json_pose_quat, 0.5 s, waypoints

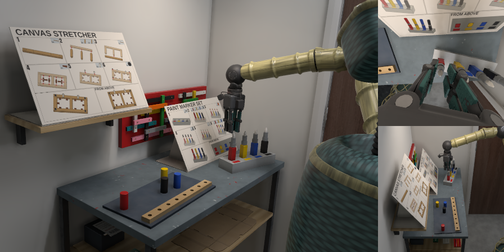R 789 -418 990, -1 -1 -100, -17 -99 1, 24. Base. Camera -167 715 1368, 71 -65 -25, -66 -75 5
{"arm": {"position": [0.789, -0.418, 0.990], "rotation": [0.003, 0.997, -0.083, -0.003], "gripper": 0.024}, "base": [0.000, 0.000, 0.000]}

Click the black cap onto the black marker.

{"arm": {"position": [0.780, -0.333, 1.006], "rotation": [0.003, 0.997, -0.074, -0.003], "gripper": 0.042}}
